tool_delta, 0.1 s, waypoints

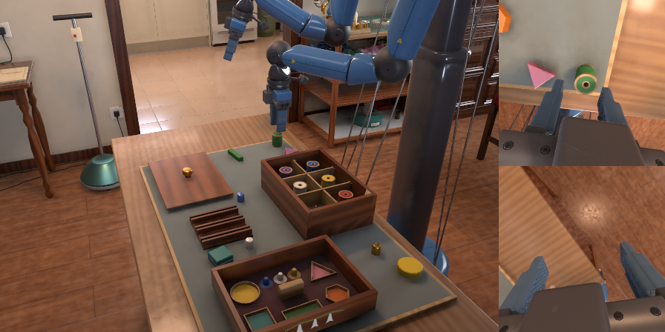R -77 414 1539, -33 94 3, 9 0 100, 94. L 78 568 1257, 0 100 -1, -30 0 96, 46. Base. Camera 1436, -1 50 87, 100 2 0

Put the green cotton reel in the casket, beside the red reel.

R500499500500500500500 L501506503499500499500 B500500500
